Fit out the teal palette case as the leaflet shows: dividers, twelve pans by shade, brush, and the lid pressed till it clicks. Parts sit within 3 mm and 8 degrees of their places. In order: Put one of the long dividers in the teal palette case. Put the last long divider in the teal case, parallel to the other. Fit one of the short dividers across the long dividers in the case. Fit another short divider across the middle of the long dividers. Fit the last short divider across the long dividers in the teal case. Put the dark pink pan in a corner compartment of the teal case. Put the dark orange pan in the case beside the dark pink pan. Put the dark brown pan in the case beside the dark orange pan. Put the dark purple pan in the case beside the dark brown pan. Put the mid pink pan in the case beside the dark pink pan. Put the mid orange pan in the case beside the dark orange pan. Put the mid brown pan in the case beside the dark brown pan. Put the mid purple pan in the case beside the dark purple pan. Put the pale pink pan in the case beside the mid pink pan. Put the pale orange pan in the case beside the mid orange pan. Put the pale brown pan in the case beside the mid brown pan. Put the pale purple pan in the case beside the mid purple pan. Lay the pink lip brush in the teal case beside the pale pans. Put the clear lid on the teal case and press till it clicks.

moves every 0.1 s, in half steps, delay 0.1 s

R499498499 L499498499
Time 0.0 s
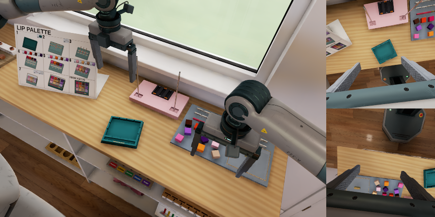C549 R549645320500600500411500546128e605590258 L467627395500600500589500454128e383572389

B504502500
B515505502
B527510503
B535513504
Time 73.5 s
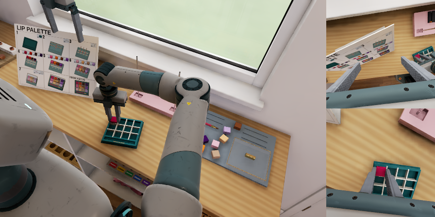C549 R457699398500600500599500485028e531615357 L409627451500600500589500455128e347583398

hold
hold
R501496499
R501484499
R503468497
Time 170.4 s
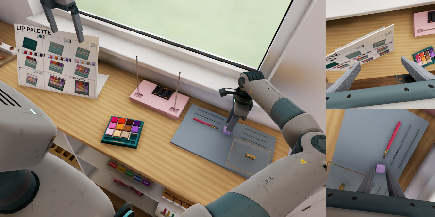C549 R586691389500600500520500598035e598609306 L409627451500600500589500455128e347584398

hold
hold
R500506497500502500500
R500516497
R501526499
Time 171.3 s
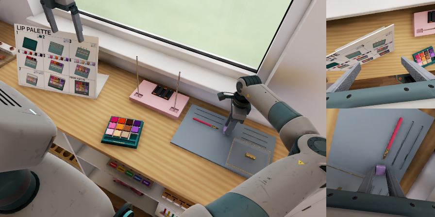C549 R587697389500600500521500598035e598612306 L409627451500600500589500455128e347584398

R500504497
hold
R500498497500500500465
hold
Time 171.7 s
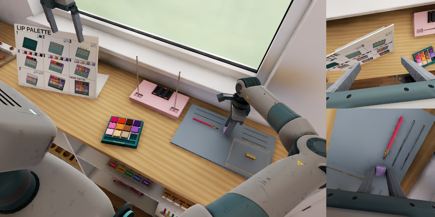C549 R587698389500600500521500598033e598612306 L409627451500600500589500455128e347584398

hold
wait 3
R500484497
R497464497
R482434496
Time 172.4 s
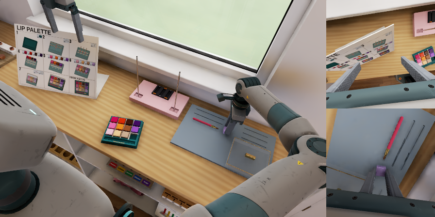C549 R587698389500600500521500598028e598612306 L409627451500600500589500455128e347584398

R460416493e496452504
R426418488
R396432485499498501500
R372456481
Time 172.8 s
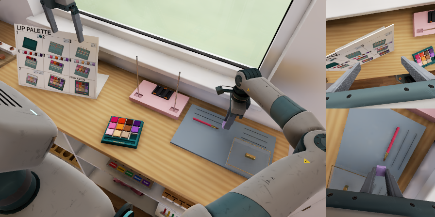C549 R579685388501600501521499598028e598604306 L409627451500600500589500455128e347584398

R362474480
R356490477499498501500
R356496477
R354498477499496501500
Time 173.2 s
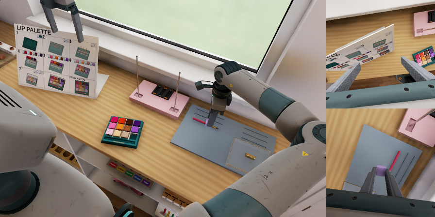C549 R559681386501600500520500598028e595601309 L409627451500600500589500455128e347584398

R356498477e459490558
R356496477
R356496477501498501500
R355496479
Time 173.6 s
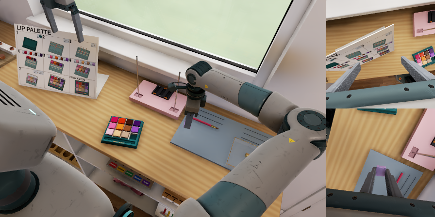C549 R535680382501600500519500598028e589599318 L409627451500600500589500455128e347584398

R355498481501496501500
R357500483
R358502484e417494576
R361506484499498501500
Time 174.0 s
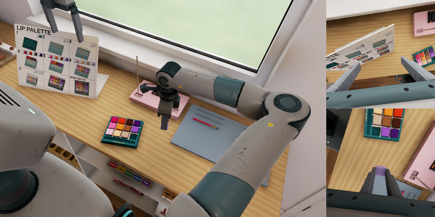C549 R511680379501600500517500599028e578599330 L409627451500600500589500455128e347584398

R368514485
R384532486
R406550488501498501500
R439556492501498501500
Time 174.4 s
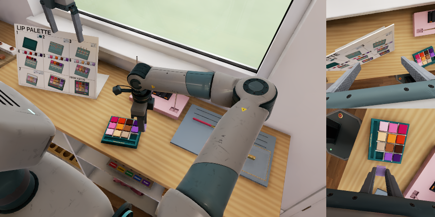C549 R486684377501600499516500599028e561600344 L409627451500600500589500455128e347584398

R467550494
R489532497
hold
hold
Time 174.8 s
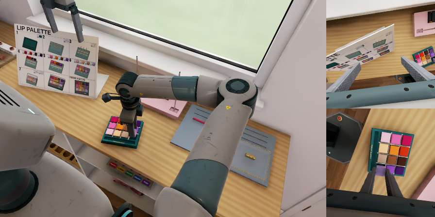C549 R481691376500600500516500599028e558605346 L409627451500600500589500455128e347584398

hold
hold
R500506497
R500514497
R500520497
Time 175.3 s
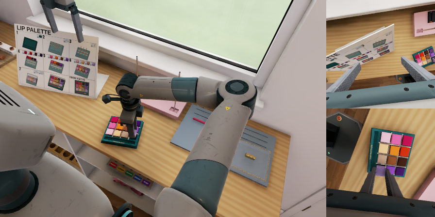C549 R480692377500600500516500599028e558605346 L409627451500600500589500455128e347584398

R500520497
R500518497
R500514497
hold
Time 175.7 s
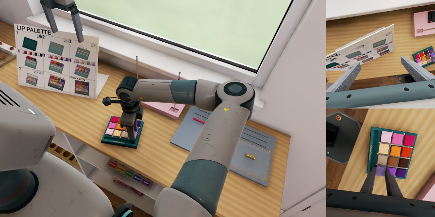C549 R480696376500600500516500599028e557608347 L409627451500600500589500455128e347584398

hold
hold
hold
R501500499
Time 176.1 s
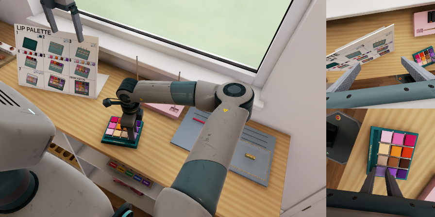C549 R480697376500600500516500599028e557608347 L409627451500600500589500455128e347584398

hold
hold
R500498497500500500510
R500498497500500500507
hold
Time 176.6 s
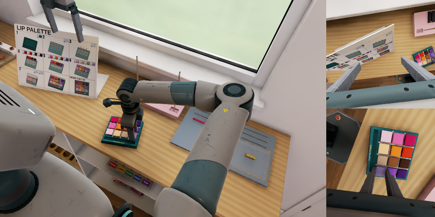C549 R480697377500600500516500599038e557609347 L409627451500600500589500455128e347584398

hold
R501496499
R501484499
R504468498
R517444500500502500497
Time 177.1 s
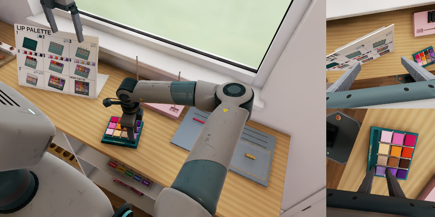C549 R480697377500600500515500599035e557608347 L409627451500600500589500455128e347584398

R540430502500504500493
R574434506500508500500
R604450510500510500495e572468447
R625472511500512500500e580482438
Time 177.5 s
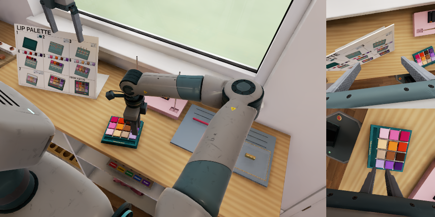C549 R486687377500600500518500598028e562602343 L409627451500600500589500455128e347584398

R633486510500514500500e583492433
R636494508500514500500e579500431
R636496502500514500497
R637498498500514500500
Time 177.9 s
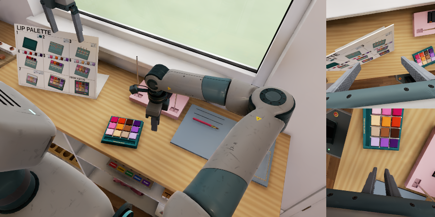C549 R507684380500600500525500597023e576600332 L409627451500600500589500455128e347584398

R636498493501514499500
R636500493500514497500
R636500499500514497500
R632500518499514499500
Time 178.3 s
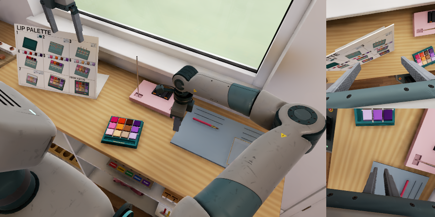C549 R532684380500600500533500594020e590601317 L409627451500600500589500455128e347584398

R626500539500514500500e520508473
R612502562500514500500e503508497
R600506578501512499500e485510524
R581520580501510499500
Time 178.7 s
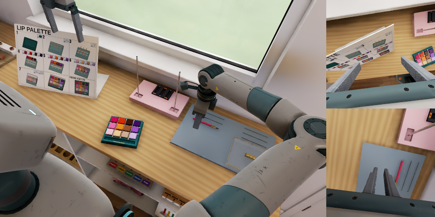C549 R551684385499600499540501592020e593602313 L409627451500600500589500455128e347584398

R566532573501508499500
R544540550
R523540528
R509528511
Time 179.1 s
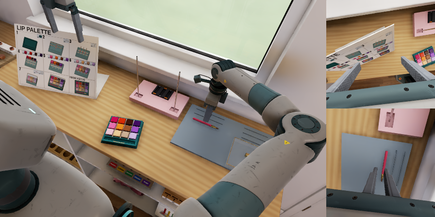C549 R563688398499600499545501589020e590606318 L409627451500600500589500455128e347584398

hold
hold
hold
hold
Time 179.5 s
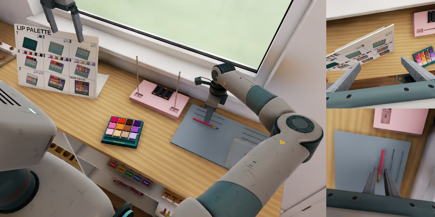C549 R564692399500600500545500589020e589608319 L409627451500600500589500455128e347584398

R500508497
R500520497
R499536499
R500544500
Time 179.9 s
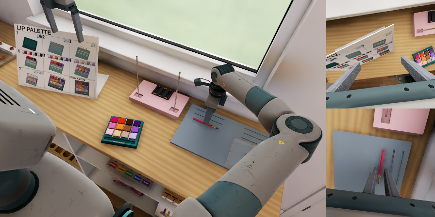C549 R564695399500600500545500589020e589610319 L409627451500600500589500455128e347584398

R500540500
R499530499
hold
hold
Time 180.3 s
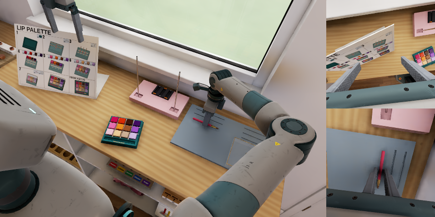C549 R563701400500600500545500589020e588613320 L409627451500600500589500455128e347584398

R500500497
R500500497500500500480
hold
hold
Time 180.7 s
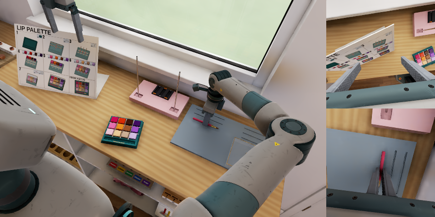C549 R563701400500600500545500589009e588613320 L409627451500600500589500455128e347584398

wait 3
R500482497
R501464496
R494430489
R485406475
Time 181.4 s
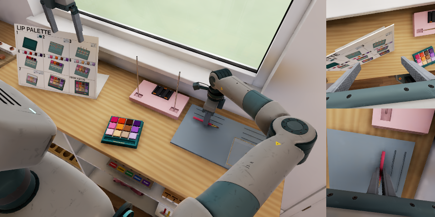C549 R563698399500600500545500589009e588612320 L409627451500600500589500455128e347584398

R466408446500496500500
R445428418500494500500e526452458
R418460406500490500500e519466468
R397480411499490501500e507478487
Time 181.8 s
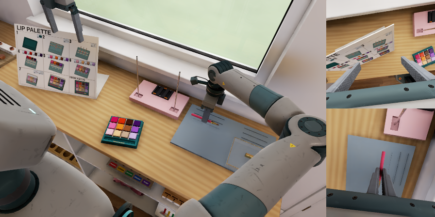C549 R555684389501600501542499591009e593602313 L409627451500600500589500455128e347584398

R376494430499488501500e488490516
R366498450499488501500e471492539
R356500469499486501500
R352498481499486501500
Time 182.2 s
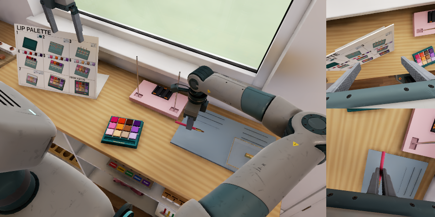C549 R537683380501600501537499593009e592600314 L409627451500600500589500455128e347584398

R353498487499486501500
R353498487499488501500
R354498486499488501500
R354498483500488503500e416496577
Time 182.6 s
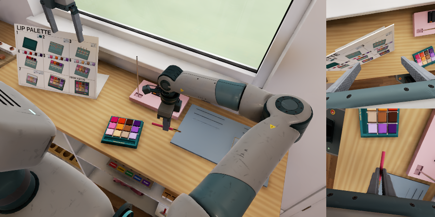C549 R513683378501600500530500596009e581599327 L409627451500600500589500455128e347584398

R354498480501488501500
R356500477501486501500
R361504473500486500500
R366512473499488501500
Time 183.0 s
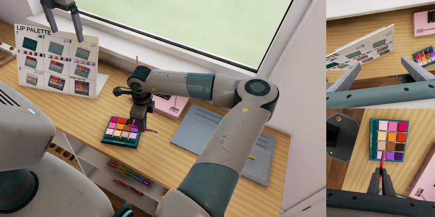C549 R485683374501600500521500598009e562598343 L409627451500600500589500455128e347584398

R382528474499490501500
R402544479500492503500
R434552485501494501500
R464548491
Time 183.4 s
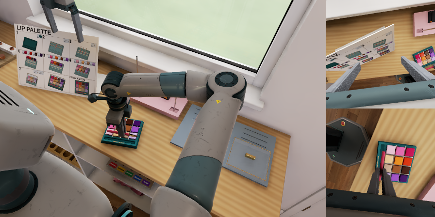C549 R469688371501600499517501599009e550601350 L409627451500600500589500455128e347584398

R486532495
R496516496
hold
hold
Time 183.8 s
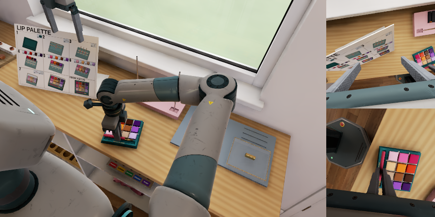C549 R466694370500600500516500599009e546606352 L409627451500600500589500455128e347584398

hold
R503506497
R504514496
R504520496500498500500
R503520497
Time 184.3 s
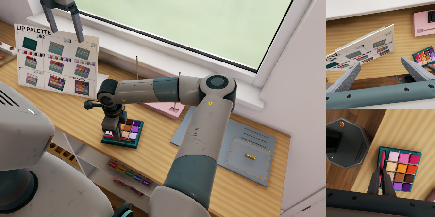C549 R466695370500600500516500599009e546607352 L409627451500600500589500455128e347584398

R501518499
R501514499
hold
hold
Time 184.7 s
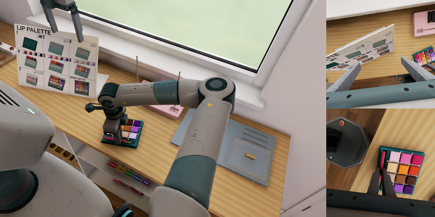C549 R466698370500600500515500599009e546609352 L409627451500600500589500455128e347584398

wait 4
R501500496
hold
hold
R501498496500500500510
